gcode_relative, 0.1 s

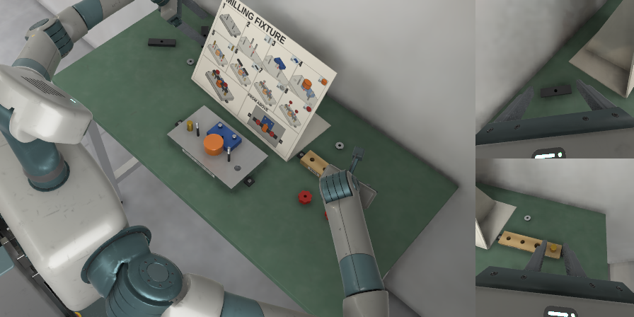R 699 -218 932, 62 16 -77, 24 -97 0, 41. L 747 522 896, 52 -39 -76, -60 -80 0, 112. Camera 3 -549 2124, 35 41 -84, 78 -63 2

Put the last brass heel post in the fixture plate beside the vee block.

T1 G91 G1 X2.2 Y1.1 Z-7.3
